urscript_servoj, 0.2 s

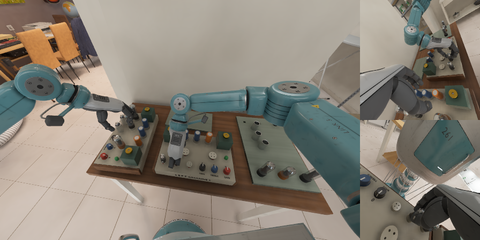R joints 91 17 -101 89 122 -76 -96, 362 -21 96, 2 4 -100, -93 36 0, 10, tips 17 33 124, 21 55 124, 4 59 124. L joints 70 53 -53 114 88 -74 -11, 459 175 215, 1 1 -100, -43 90 0, 45, tips 15 -17 124, 21 -77 125, 4 -77 125. Torso joints 314. Base. Head -6 47. Camera 144 -9 550, 68 -7 -73, -11 -99 0
servoj([1.5798, 0.3009, -1.7571, 1.5584, 2.1263, -1.3182, -1.6724]) # right
rq_move(230) # right
set_thumb([0.017, 0.033, 0.124]) # right
set_index([0.021, 0.055, 0.124]) # right
set_middle([0.004, 0.059, 0.124]) # right
servoj([1.2240, 0.9317, -0.9186, 1.9820, 1.5300, -1.2850, -0.1903]) # left
rq_move(137) # left
set_thumb([0.015, -0.017, 0.124]) # left
set_index([0.021, -0.077, 0.125]) # left
set_middle([0.004, -0.077, 0.125]) # left
set_torso([0.314])
set_base([0.000, 0.000, 0.0000])
set_head([-0.1081, 0.8123])

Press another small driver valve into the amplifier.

servoj([1.5667, 0.2992, -1.7661, 1.5486, 2.1088, -1.3079, -1.6836]) # right
rq_move(255) # right
set_thumb([0.018, 0.049, 0.119]) # right
set_index([0.020, 0.045, 0.121]) # right
set_middle([0.005, 0.054, 0.122]) # right
servoj([1.2255, 0.9295, -0.9188, 1.9777, 1.5307, -1.2864, -0.1921]) # left
rq_move(136) # left
set_thumb([0.016, -0.017, 0.124]) # left
